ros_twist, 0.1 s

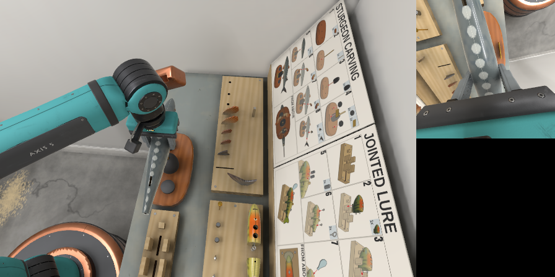R 588 -220 1038, -1 0 -100, -47 88 0, 52. Base. Camera 390 -524 1645, 40 30 -87, 56 -83 -3

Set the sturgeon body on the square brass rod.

twist: {linear: {x: 0.000, y: -0.001, z: -0.022}, angular: {x: 0.00, y: 0.00, z: 0.00}}
gripper: {position: 0.042}
cmd_vel: {linear: {x: 0.000, y: 0.000}, angular: {z: 0.00}}
